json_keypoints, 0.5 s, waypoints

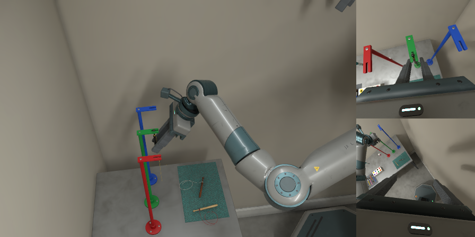R 385 31 677, 31 27 -91, 6 -96 -26, 128. L 700 601 335, 44 36 -82, 64 -77 0, 30. Camera 166 1106 1137, 47 -55 -69, -78 -62 -4
{"right": {"points": [347.1, -1.3, 786.4, 380.1, 102.2, 696.6, 389.3, -40.3, 657.7]}, "left": {"points": [646.7, 557.8, 433.1, 715.6, 582.0, 334.6, 683.8, 620.4, 334.5]}}

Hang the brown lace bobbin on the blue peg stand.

{"right": {"points": [346.4, -1.6, 786.5, 379.6, 102.1, 696.8, 388.9, -40.4, 657.8]}, "left": {"points": [616.9, 535.9, 431.7, 685.6, 556.4, 332.3, 655.6, 596.2, 332.2]}}
